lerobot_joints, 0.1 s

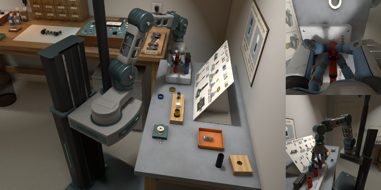R joints -93 20 20 96 0 65 -84, 162 546 111, 0 0 -100, -93 38 0, 21, tips 0 -20 156, 19 0 156, 0 20 156, -20 0 156. Torso joints 575. Base. Camera 738 -708 942, -43 66 -61, 84 54 -1
{"j1.pos": -93.4, "j2.pos": 19.8, "j3.pos": 19.6, "j4.pos": 95.6, "j5.pos": -0.2, "j6.pos": 64.9, "j7.pos": -84.1, "grip.pos": 13, "thumb_x.pos": 0.0, "thumb_y.pos": -19.7, "thumb_z.pos": 156.1, "index_x.pos": 19.4, "index_y.pos": 0.0, "index_z.pos": 156.4, "middle_x.pos": 0.0, "middle_y.pos": 19.9, "middle_z.pos": 156.2, "ring_x.pos": -20.3, "ring_y.pos": 0.0, "ring_z.pos": 156.3, "t1.pos": 575.5, "forward.pos": 0.0, "left.pos": 0.0, "turn_left.pos": 0.0}

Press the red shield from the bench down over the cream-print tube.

{"j1.pos": -93.4, "j2.pos": 19.8, "j3.pos": 19.8, "j4.pos": 96.1, "j5.pos": -0.1, "j6.pos": 64.1, "j7.pos": -84.1, "grip.pos": 4, "thumb_x.pos": 0.0, "thumb_y.pos": -7.1, "thumb_z.pos": 149.6, "index_x.pos": -0.5, "index_y.pos": 0.5, "index_z.pos": 145.6, "middle_x.pos": 0.0, "middle_y.pos": -0.5, "middle_z.pos": 144.6, "ring_x.pos": -1.3, "ring_y.pos": 1.0, "ring_z.pos": 146.3, "t1.pos": 575.5, "forward.pos": 0.2, "left.pos": 0.0, "turn_left.pos": 0.0}
